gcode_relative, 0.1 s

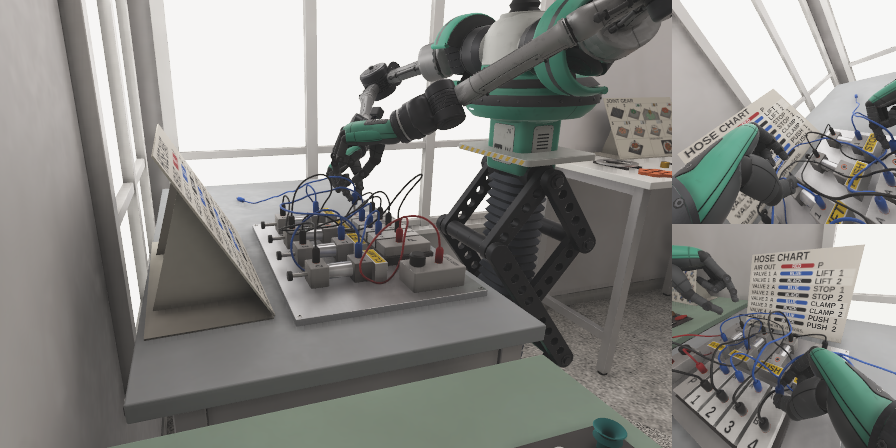R 405 -27 96, -12 64 -76, 98 19 0, 1, tips 15 36 125, 16 60 126, 7 45 63, -10 43 56, -22 42 51. L 482 149 189, 26 -35 -90, -78 47 -41, 14, tips 15 -26 124, 15 -68 125, 7 -43 74, -10 -40 66, -22 -39 60. Base. Camera 752 954 365, -28 -91 -31, -96 29 0

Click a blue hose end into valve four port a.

T1 G91 G1 X0.5 Y0.8 Z0.5 A-1.1 B-0.2 C0.0 S0.0
T2 G91 G1 X0.0 Y0.0 Z0.0 A0.0 B0.0 C0.0 S13.9
